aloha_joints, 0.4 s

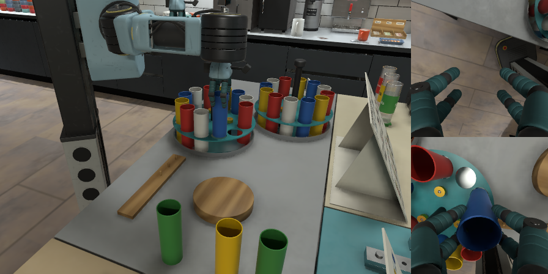R joints 97 53 -102 131 -91 82 16, 349 -146 200, 0 0 -100, -47 -88 0, 32, tips 19 -24 130, 19 24 130, -19 22 130, -19 -24 130. L joints 91 98 -68 131 -75 107 -76, 311 368 331, 0 0 -100, -35 -93 0, 55, tips 19 36 131, 19 -35 131, -19 -35 131, -19 35 131. Torso joints 758. Base. Camera 65 -1029 593, 22 84 -50, 97 -26 0
[1.588, 1.718, -1.193, 2.289, -1.307, 1.861, -1.323, 0.49, 0.019, 0.036, 0.131, 0.019, -0.035, 0.131, -0.019, -0.035, 0.131, -0.019, 0.035, 0.131, 1.690, 0.919, -1.781, 2.292, -1.596, 1.432, 0.287, 0.29, 0.019, -0.024, 0.130, 0.019, 0.024, 0.130, -0.019, 0.022, 0.130, -0.019, -0.024, 0.130, 0.758, 0.000, 0.000, 0.000]

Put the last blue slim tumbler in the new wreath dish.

[1.588, 1.718, -1.193, 2.289, -1.307, 1.861, -1.323, 0.49, 0.019, 0.036, 0.131, 0.019, -0.035, 0.131, -0.019, -0.035, 0.131, -0.019, 0.035, 0.132, 1.610, 0.904, -1.842, 2.270, -1.712, 1.367, 0.296, 0.15, 0.018, -0.011, 0.126, 0.019, 0.000, 0.121, -0.019, 0.000, 0.121, -0.019, 0.000, 0.121, 0.758, 0.000, 0.000, 0.000]
